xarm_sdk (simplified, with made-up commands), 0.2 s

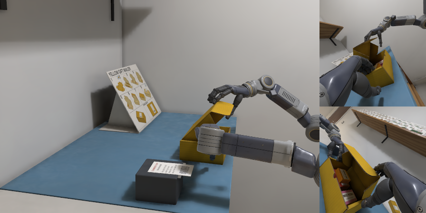R 584 -142 966, 54 39 -75, 51 56 65, 90, tips 15 -5 125, 21 100 125, 4 100 125, -13 100 121, -27 98 105. L 590 100 883, 7 -60 -79, -14 78 -61, 51, tips 15 -14 124, 21 -79 125, 4 -80 125, -13 -80 122, -27 -82 109. Base. Camera 489 1181 1253, 25 -95 -21, -97 -25 1
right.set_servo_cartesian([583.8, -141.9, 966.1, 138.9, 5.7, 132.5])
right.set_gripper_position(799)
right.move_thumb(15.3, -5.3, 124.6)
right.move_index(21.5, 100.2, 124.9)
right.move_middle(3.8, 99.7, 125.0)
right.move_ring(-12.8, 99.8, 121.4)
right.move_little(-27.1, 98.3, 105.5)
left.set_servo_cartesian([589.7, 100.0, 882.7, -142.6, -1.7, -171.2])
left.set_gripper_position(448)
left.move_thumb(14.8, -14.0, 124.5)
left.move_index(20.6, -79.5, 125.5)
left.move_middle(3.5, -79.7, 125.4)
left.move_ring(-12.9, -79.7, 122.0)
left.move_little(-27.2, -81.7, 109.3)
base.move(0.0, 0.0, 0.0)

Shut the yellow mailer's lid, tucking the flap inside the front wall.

right.set_servo_cartesian([572.5, -132.8, 965.6, 141.9, 2.4, 119.3])
right.set_gripper_position(785)
right.move_thumb(15.4, -6.1, 124.6)
right.move_index(21.6, 97.0, 125.8)
right.move_little(-27.5, 100.0, 105.1)
left.set_servo_cartesian([589.9, 100.1, 873.6, -143.9, -2.3, -171.2])
left.set_gripper_position(313)
left.move_thumb(14.9, -14.3, 123.6)
left.move_index(20.7, -76.1, 125.2)
left.move_middle(3.6, -71.5, 125.1)
left.move_ring(-12.9, -79.9, 122.0)
left.move_little(-27.2, -81.6, 109.4)
base.move(0.1, 0.0, 0.0)
